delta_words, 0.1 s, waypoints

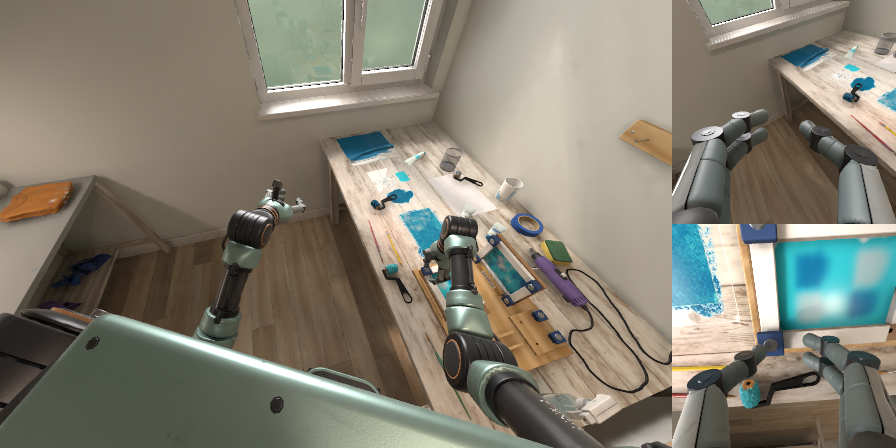R 331 718 350, 1 100 -3, 26 -3 -96, 39, tips 0 -28 145, 12 29 147, -12 28 146. L -141 492 481, 16 49 86, 95 17 -27, 34, tips 0 26 145, 12 -25 146, -12 -25 146. Base. Head 14 52. Camera 786, 0 79 61, 100 0 0

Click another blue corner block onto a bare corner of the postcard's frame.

R right 4 down 1 near 10 ccw 1 open 1t500499500i500499500m500499501 L right 1 tipaway 0 open 1t500500500i500499500m500500500 B500500501 E498501
